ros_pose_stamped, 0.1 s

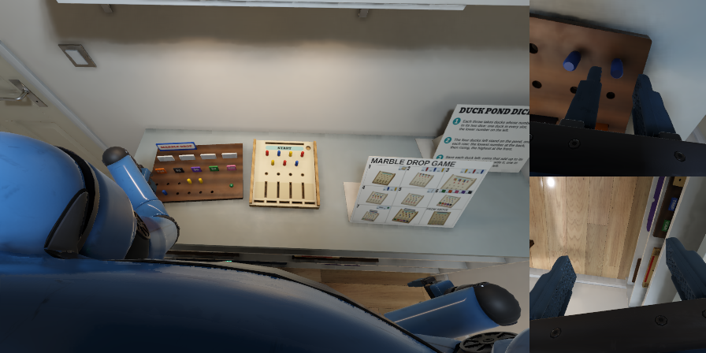R 235 -438 127, 0 0 -100, 82 58 0, 94. L 336 603 71, 0 0 -100, -35 94 0, 34. Base. Camera 94 21 876, 48 15 -87, 30 -95 0
right_pose: {position: {x: 0.2353, y: -0.4375, z: 0.1273}, orientation: {x: -0.460, y: -0.888, z: -0.001, w: 0.000}}
right_gripper: {position: 0.0940}
left_pose: {position: {x: 0.3362, y: 0.6033, z: 0.0713}, orientation: {x: -0.176, y: 0.984, z: 0.000, w: 0.002}}
left_gripper: {position: 0.0344}
base: {forward: 0.0000, left: 0.0000, turn_left: 0.000}

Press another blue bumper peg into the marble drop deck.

right_pose: {position: {x: 0.2353, y: -0.4378, z: 0.1271}, orientation: {x: -0.460, y: -0.888, z: -0.001, w: 0.000}}
left_pose: {position: {x: 0.3362, y: 0.6028, z: 0.0714}, orientation: {x: -0.176, y: 0.984, z: 0.001, w: 0.002}}
base: {forward: 0.0002, left: 0.0000, turn_left: 0.000}
